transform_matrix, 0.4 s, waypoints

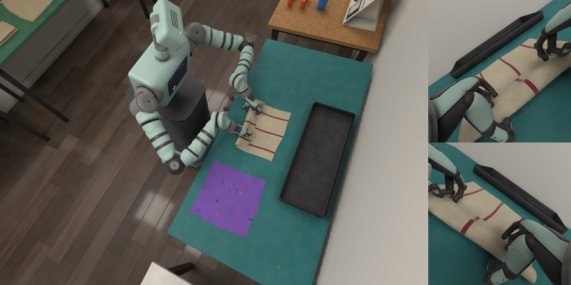R 515 -65 11, -1 24 -97, 100 5 0, 30, tips 13 10 91, 13 69 92, 6 37 62. L 511 64 11, 2 -24 -97, -100 -5 0, 30, tips 13 -10 91, 13 -69 92, 6 -36 62. Base. Camera 732 -574 1117, -27 33 -91, 89 45 -10
right matrix: -0.050 0.999 -0.014 0.515 0.969 0.052 0.241 -0.065 0.241 -0.001 -0.971 0.011; gripper: 0.030; thumb: 0.013 0.010 0.091; index: 0.013 0.069 0.092; middle: 0.006 0.037 0.062
left matrix: 0.052 -0.999 0.016 0.511 -0.969 -0.054 -0.241 0.064 0.241 -0.003 -0.970 0.011; gripper: 0.030; thumb: 0.013 -0.010 0.091; index: 0.013 -0.069 0.092; middle: 0.006 -0.036 0.062
base: 0.000 0.000 0.000

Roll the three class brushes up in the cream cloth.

right matrix: -0.050 0.999 -0.013 0.515 0.969 0.052 0.241 -0.065 0.242 -0.001 -0.970 0.001; thumb: 0.012 0.009 0.091; index: 0.013 0.069 0.091; middle: 0.005 0.037 0.063
left matrix: 0.052 -0.999 0.014 0.509 -0.969 -0.054 -0.240 0.064 0.240 -0.001 -0.971 0.001; gripper: 0.031; thumb: 0.012 -0.009 0.091; index: 0.013 -0.069 0.091; middle: 0.005 -0.037 0.062
